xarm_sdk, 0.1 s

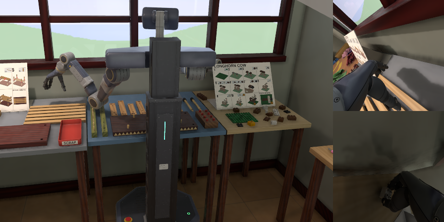R 571 -600 35, -24 -25 -94, 72 -69 0, 14, tips 15 26 124, 15 67 125, 7 43 64, -9 41 57, -21 39 52. L 434 580 122, 0 0 -100, -50 -87 0, 96, tips 15 12 123, 21 -106 124, 4 -106 125, -13 -107 122, -28 -104 102. Base. Camera -1566 270 804, 90 -18 -39, -18 -98 3
right.set_servo_cartesian([570.9, -600.4, 34.9, -180.0, 20.2, 46.2])
right.set_gripper_position(125)
right.move_thumb(15.4, 25.9, 124.1)
right.move_index(14.7, 66.7, 125.0)
right.move_middle(6.8, 43.5, 64.0)
right.move_ring(-9.5, 40.9, 57.2)
right.move_little(-21.0, 39.4, 52.3)
left.set_servo_cartesian([433.5, 579.8, 121.9, 179.8, -0.1, -30.0])
left.set_gripper_position(850)
left.move_thumb(15.0, 12.0, 123.1)
left.move_index(21.1, -105.6, 124.2)
left.move_middle(4.0, -106.2, 125.3)
left.move_ring(-12.6, -106.9, 121.5)
left.move_little(-28.2, -104.4, 102.2)
base.move(0.0, 0.0, 0.0)

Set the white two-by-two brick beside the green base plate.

right.set_servo_cartesian([561.7, -568.1, 47.9, -179.8, 20.2, 45.5])
right.set_gripper_position(0)
right.move_thumb(17.3, 49.3, 116.1)
right.move_index(18.4, 43.7, 117.2)
right.move_middle(6.9, 44.5, 63.4)
right.move_ring(-10.4, 41.7, 56.5)
right.move_little(-21.0, 40.4, 51.5)
left.set_servo_cartesian([433.5, 580.0, 121.7, 179.7, -0.1, -30.0])
base.move(-0.2, -0.1, 0.0)
